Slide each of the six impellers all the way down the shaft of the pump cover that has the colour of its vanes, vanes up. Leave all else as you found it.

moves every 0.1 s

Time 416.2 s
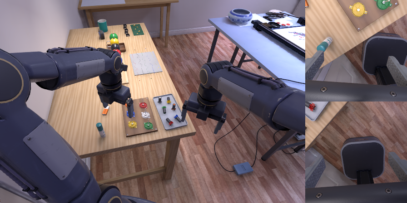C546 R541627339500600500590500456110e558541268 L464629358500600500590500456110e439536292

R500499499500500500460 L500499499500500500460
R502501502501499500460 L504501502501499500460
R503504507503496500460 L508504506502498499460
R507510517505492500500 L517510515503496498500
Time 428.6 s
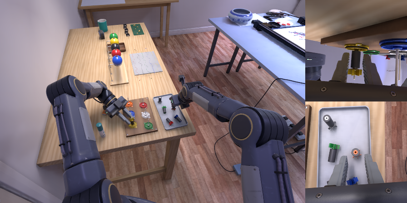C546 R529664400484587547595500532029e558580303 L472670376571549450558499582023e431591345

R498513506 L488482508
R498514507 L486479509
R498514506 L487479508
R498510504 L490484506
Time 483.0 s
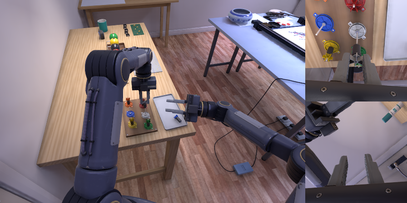C546 R512630368401496511489575435029e604611293 L489652390502596474600500506021e470562336

hold
hold
L501501499
L501503499
L500504499
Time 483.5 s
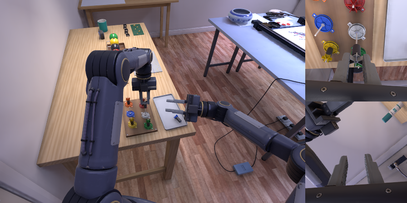C546 R512630368401496511489575435029e604611293 L489653391502596474600500506021e471563337

L500505499
L500506499
L500505499
L500503499
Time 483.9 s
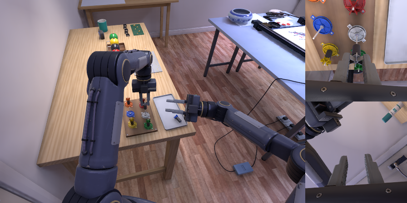C546 R512630368401496511489575435029e604611293 L489655391502596474600500506021e471564337

hold
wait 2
L500501499
L500504499
L500508499
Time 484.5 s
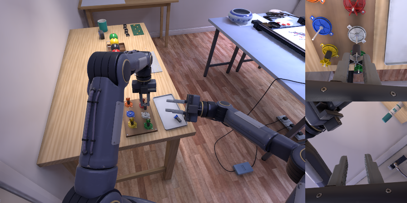C546 R513630368401496511489575435029e604611293 L489656391502596474600500506021e471564338

L500512499
L500514499
L500515499
L500515499
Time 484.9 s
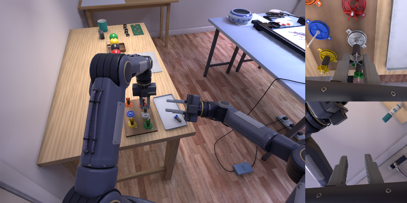C546 R513630368401496511489575435029e604611293 L489661391502597474600500506021e471567339

L500514499
L500511499
L500506499
hold
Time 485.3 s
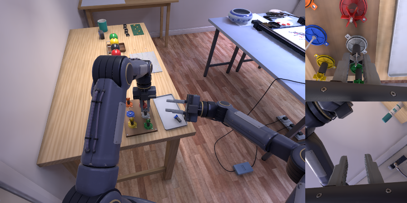C546 R512630368401496511489575435029e604611293 L489667391502596474600500506021e472569341

hold
L500502499
hold
L500503499
hold
hold
L500503499500500500515
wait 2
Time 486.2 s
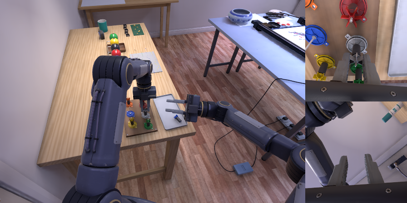C546 R513630368401496511489575435029e604611294 L489667391502596474600500506021e472569341

hold
hold
hold
hold
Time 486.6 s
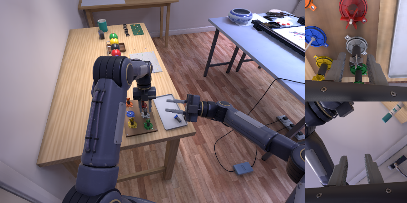C546 R512630368401496511489575435029e604611293 L489668391502596474600500506036e472569341

hold
hold
R506491496 L500490500
R513483493 L500481502
R517481491 L503472502500498500500
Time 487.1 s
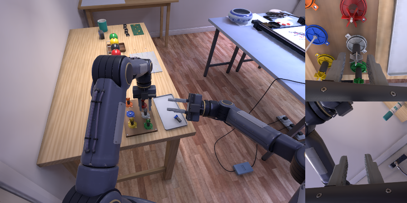C546 R515627367401496511489575435029e606609292 L489664391502596474600500506036e472568340

R516485491 L508471501499496500500
R509492494 L519483500497493499500
L529496499494489498500
L538509498492485497500
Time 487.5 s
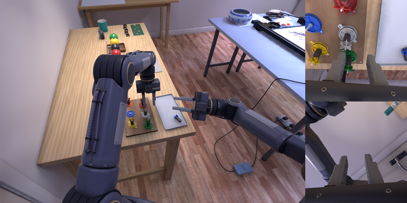C546 R519624365401496511489575435029e609606289 L496657392506595470599499516036e474569341

L541513498492483497500
L544515498492482497500
L544515498492482497500
L543515498492482497500
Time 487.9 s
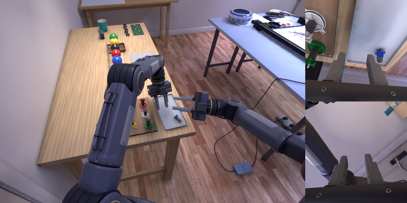C546 R519624365401496511489575435029e609606289 L514663391518591462592499540036e480579345

L540513498493483497500
L529509499495488497500
L519506499497492498500
L508503499498496499500
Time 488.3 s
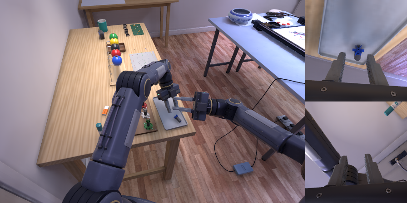C546 R519624365401496511489575435029e609606289 L526668391528587459583500556036e484587347

hold
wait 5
L499499499
hold
hold
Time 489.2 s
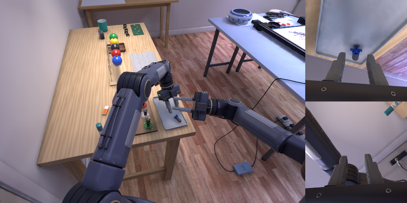C546 R519624365401496511489575435029e609606289 L527668391529586458582500557036e484588348

L501501498501500500500
L502504496
L503508493
L504512492
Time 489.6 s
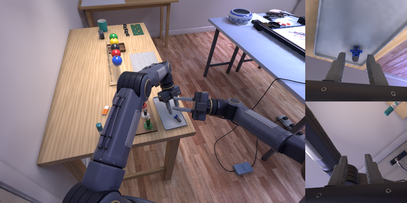C546 R519624365401496511489575435029e609606289 L528670390529586459582500557036e484587347

L505515491
L505515492
L504511494
L503507495
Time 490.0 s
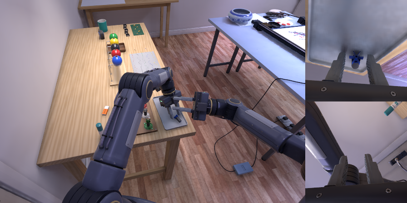C546 R519624365401496511489575435029e609606289 L530676388529586459582500557036e485588347

hold
hold
hold
L499499499500499500464
hold
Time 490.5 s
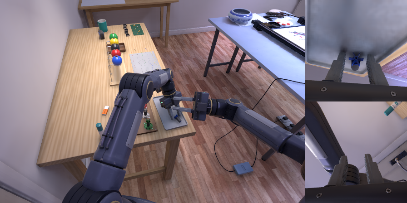C546 R519624365401496511489575435029e609606289 L530677387529586459582500558036e485589347

hold
hold
hold
hold
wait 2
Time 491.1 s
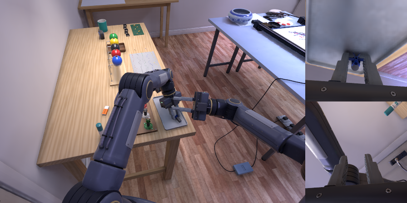C546 R519624365401496511489575435029e609606289 L530677387530586459581500558024e485588347

R504499498 L497490499502502500500
R509499498 L494481499505504499500
R517500497 L489478500509508497500
R522500496 L485483500511511496500
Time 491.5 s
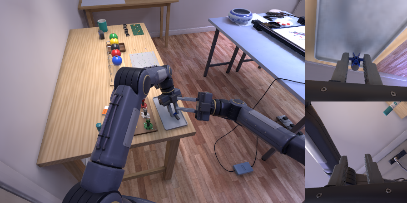C546 R524624364401496511489575435029e610606288 L527671387529589464586493551024e483582345

R521500497 L482486501513513496500
R514500497 L481488501514513496500
R506500498 L480488502514513496500
L480488501514513496500
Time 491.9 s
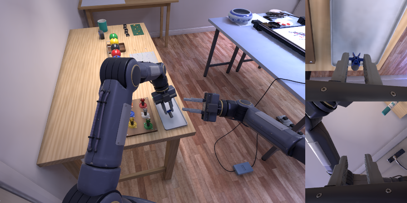C546 R529624363401496511489575435029e612606285 L519666388529593477593479531024e476570341

L481488501514513496500
L481489501514513496500
L480489502515514495500
L480489501514514495500
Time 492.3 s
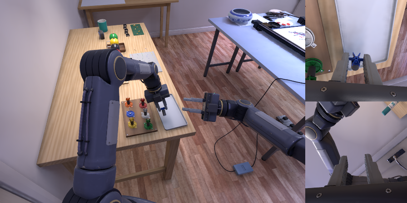C546 R529624364401496511489575435029e612606285 L511662389532594491595469507024e468562336

L481488501514513496500
L481488501514513496500
L481488501515513495500
L480488501515513495500
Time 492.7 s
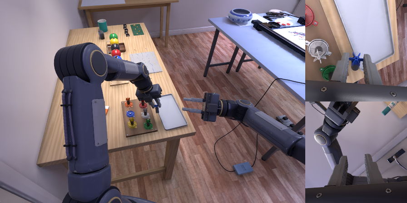C546 R529624364401496511489575435029e612606285 L503657390538593504592464483024e457556331

L481488501514513496500
L481488501514514496500
L481489501514514495500
L481489501514513495500
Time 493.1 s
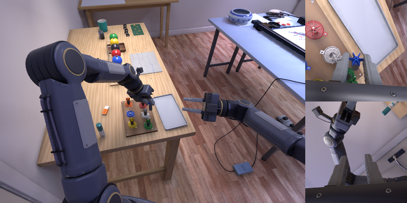C546 R529624364401496511489575435029e612606286 L495653391545588514583464458024e446553326

L480488501515513495500
L481488501514513495500
L481488501514514495500
L482488501514514496500
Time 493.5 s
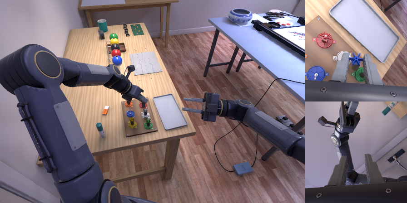C546 R529624364401496511489575435029e612606286 L487648392554581522571470437024e435553321

L482488501515514496500
L481488500515514495500
L481488501515513495500
L481489501515513495500
